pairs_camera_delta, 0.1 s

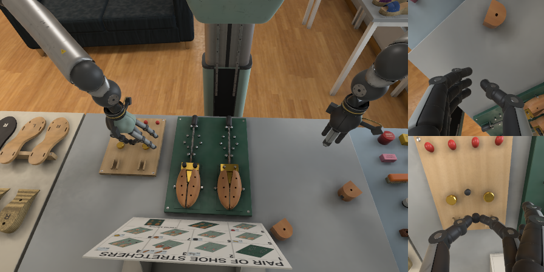R -263 16 837, 2 57 82, 100 4 -5, 11, tips 0 -15 144, 23 88 140, 0 13 146, -23 89 140. L 405 10 756, 3 57 82, -67 62 -40, 15, tips 0 17 145, 23 -16 147, 0 -15 147, -23 -15 147. Base. Camera 775, -2 -57 -82

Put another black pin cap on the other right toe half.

R: position x=+39 y=-3 z=-24 rotation rx=+0.2 ry=-0.1 rz=+0.0 grip=-11 thumb thumb_x=+0 thumb_y=+7 thumb_z=-3 index index_x=+0 index_y=-7 index_z=+4 middle middle_x=+0 middle_y=-12 middle_z=-5 ring ring_x=+0 ring_y=-3 ring_z=+2 | L: position x=+0 y=+0 z=+0 grip=-1 thumb thumb_x=+0 thumb_y=+0 thumb_z=+0 index index_x=+0 index_y=+0 index_z=+0 middle middle_x=+0 middle_y=+0 middle_z=+0 ring ring_x=+0 ring_y=-1 ring_z=+0 | base forward=+0 left=+0 turn_left=+0.0
